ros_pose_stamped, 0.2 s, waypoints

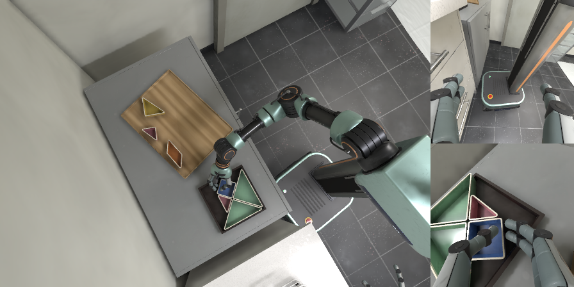R 486 -393 63, 44 42 -79, 56 -82 -12, 11, tips 0 -15 145, 12 13 146, -12 13 146. L 165 328 49, -21 -82 -53, -98 16 14, 126, tips 0 75 145, 12 -74 147, -12 -74 147. Base. Camera 520 -378 1393, -11 -13 -99, -79 61 0
right_pose: {position: {x: 0.4863, y: -0.3930, z: 0.0634}, orientation: {x: -0.911, y: -0.258, z: -0.286, w: 0.149}}
right_gripper: {position: 0.0107}
right_thumb: {thumb_x: 0.0000, thumb_y: -0.0150, thumb_z: 0.1451}
right_index: {index_x: 0.0115, index_y: 0.0126, index_z: 0.1463}
right_middle: {middle_x: -0.0115, middle_y: 0.0131, middle_z: 0.1463}
left_pose: {position: {x: 0.1648, y: 0.3278, z: 0.0494}, orientation: {x: 0.592, y: -0.644, z: 0.266, w: 0.406}}
left_gripper: {position: 0.1261}
left_thumb: {thumb_x: 0.0000, thumb_y: 0.0751, thumb_z: 0.1454}
left_index: {index_x: 0.0115, index_y: -0.0741, index_z: 0.1465}
left_middle: {middle_x: -0.0115, middle_y: -0.0741, middle_z: 0.1465}
base: {forward: 0.0000, left: 0.0000, turn_left: 0.000}

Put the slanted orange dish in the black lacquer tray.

right_pose: {position: {x: 0.4888, y: -0.4102, z: 0.0872}, orientation: {x: -0.910, y: -0.259, z: -0.287, w: 0.151}}
right_gripper: {position: 0.0145}
right_thumb: {thumb_x: 0.0000, thumb_y: -0.0175, thumb_z: 0.1451}
right_index: {index_x: 0.0115, index_y: 0.0150, index_z: 0.1464}
right_middle: {middle_x: -0.0115, middle_y: 0.0147, middle_z: 0.1463}
left_pose: {position: {x: 0.1649, y: 0.3282, z: 0.0493}, orientation: {x: 0.593, y: -0.644, z: 0.269, w: 0.401}}
base: {forward: 0.0000, left: -0.0002, turn_left: 0.000}
